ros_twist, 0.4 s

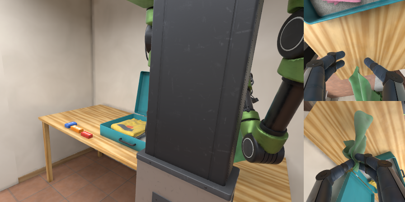R 492 -30 392, 25 14 -96, -86 48 -16, 0, tips 0 -6 141, 12 9 144, -12 11 145. L 495 230 220, 0 -34 -94, 95 -29 11, 43, tips 0 31 146, 12 -29 147, -12 -29 147. Base. Camera -518 -146 636, 81 54 -23, 57 -82 6

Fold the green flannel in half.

right_twist: {linear: {x: 0.000, y: 0.002, z: 0.001}, angular: {x: 0.00, y: -0.01, z: -0.01}}
right_gripper: {position: 0.000}
right_thumb: {thumb_x: 0.000, thumb_y: 0.000, thumb_z: 0.000}
right_index: {index_x: 0.000, index_y: 0.000, index_z: 0.000}
right_middle: {middle_x: 0.000, middle_y: 0.000, middle_z: 0.000}
left_twist: {linear: {x: 0.000, y: 0.001, z: 0.000}, angular: {x: 0.00, y: 0.00, z: 0.00}}
left_gripper: {position: 0.043}
left_thumb: {thumb_x: 0.000, thumb_y: 0.000, thumb_z: 0.000}
left_index: {index_x: 0.000, index_y: 0.000, index_z: 0.000}
left_middle: {middle_x: 0.000, middle_y: 0.000, middle_z: 0.000}
cmd_vel: {linear: {x: 0.000, y: 0.000}, angular: {z: 0.000}}
